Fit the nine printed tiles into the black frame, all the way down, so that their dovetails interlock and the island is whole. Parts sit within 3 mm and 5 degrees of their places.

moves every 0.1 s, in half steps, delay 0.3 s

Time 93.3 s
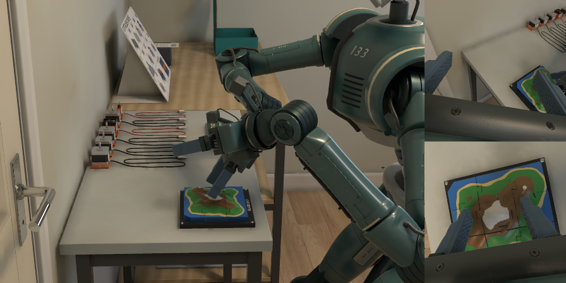C520 R498653588448585498497501600065e514603663 L492606534427539557564509576110e585633478

R500500500500500500460
R500500500500500500460
R500500500500500500466
hold
R500500500
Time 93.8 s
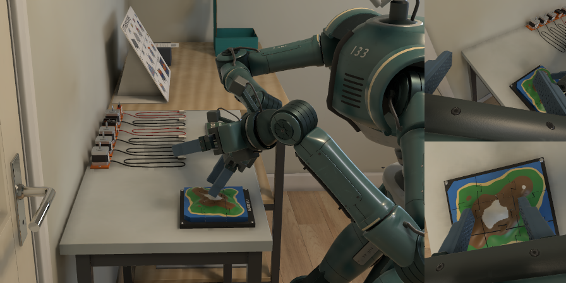C520 R499653589448585498497501600056e514603663 L492606534427539557564509576110e585633478

hold
hold
hold
R500504500
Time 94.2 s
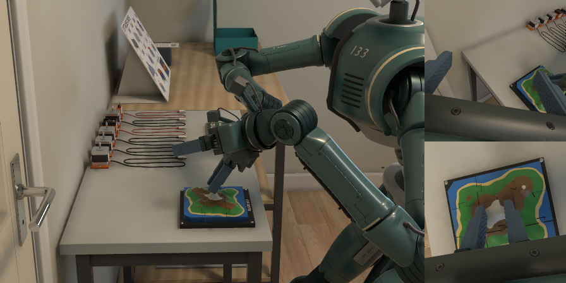C520 R499653588448585498497501600022e514603663 L492606534427539557564509576110e585633478

R500508500
R500512500
R500514500
R500512500
R500510500
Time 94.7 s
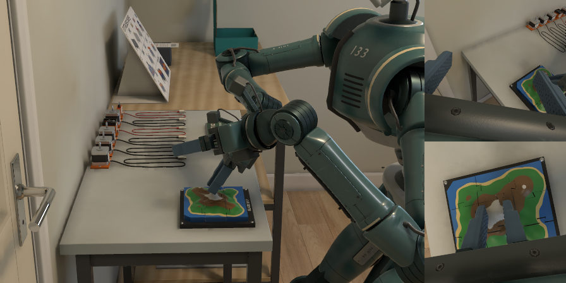C520 R499654588448585498497501600022e515603663 L492606534427539557564509576110e585633478

hold
hold
R500500500
R502490501
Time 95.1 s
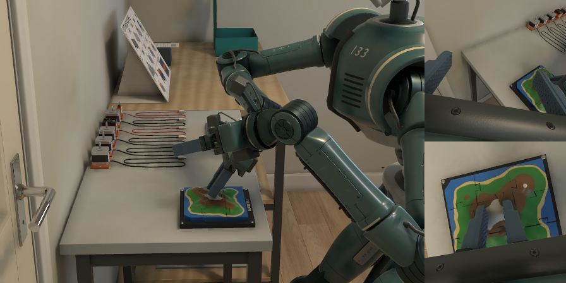C520 R498655588447585498497501600022e515604663 L492606534427539557564509576110e585633478

R502466501
R502440501500502500540
R503422502499502502540e491456499
R510418506501500503540e492448498
R517426510501500505540e493442500
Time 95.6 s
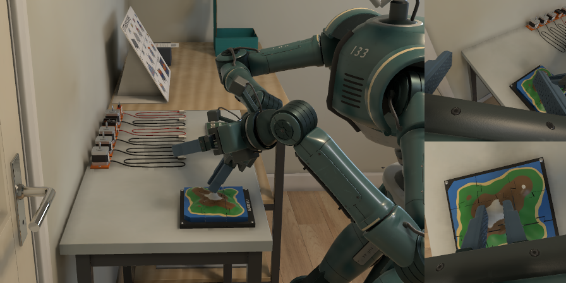C520 R499651589447585498497501600023e514603663 L492606534427539557564509576110e585633478

R522444513502500508540e495444501
R519474511501500505540e498466499
R512494507501500503540e500490500
R505504503501500503537e499498502
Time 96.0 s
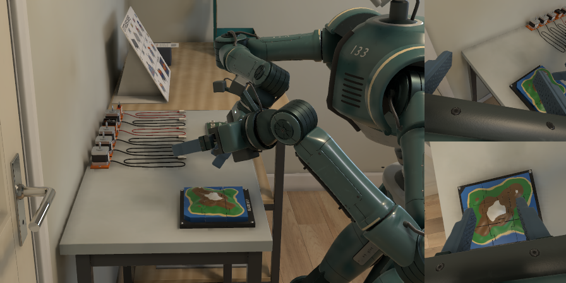C520 R502635590445583498497501600059e513593663 L492606534427539557564509576110e585633479

hold
R500500500500500500500
hold
R500500500
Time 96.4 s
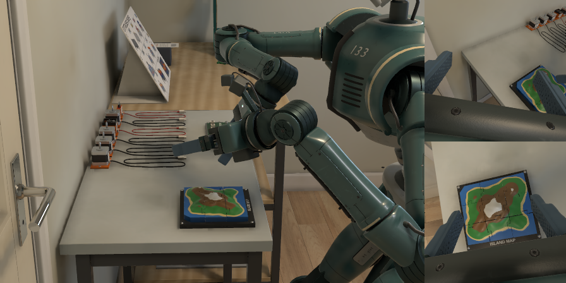C520 R504633591442582498497500600095e513588663 L492606534427539557564509576110e585633479

hold
hold
hold
hold
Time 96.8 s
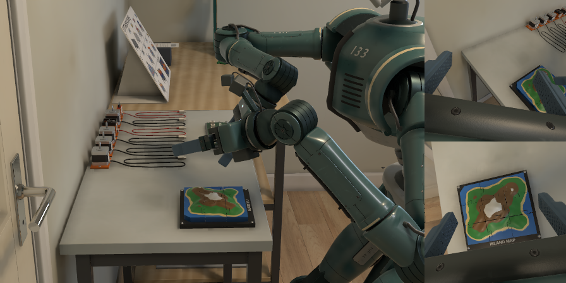C520 R504633591443582498497500600110e513588663 L492606534427539557564509576110e585633478

hold
hold
hold
hold
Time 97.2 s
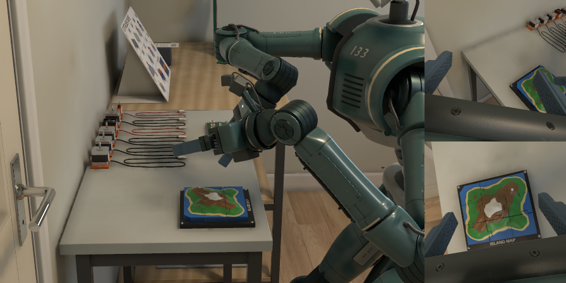C520 R504633591443582498497500600110e512588663 L492606534427539557564509576110e585633478

hold
hold
hold
hold
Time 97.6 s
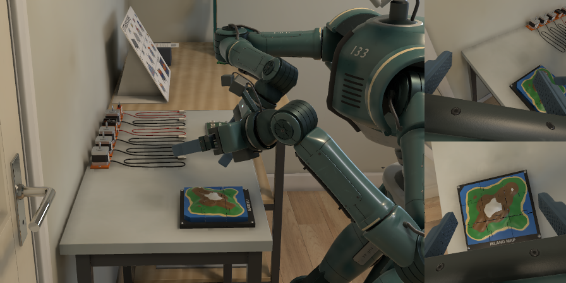C520 R504633591443582498497500600110e512588663 L492606534427539557564509576110e585633478

done
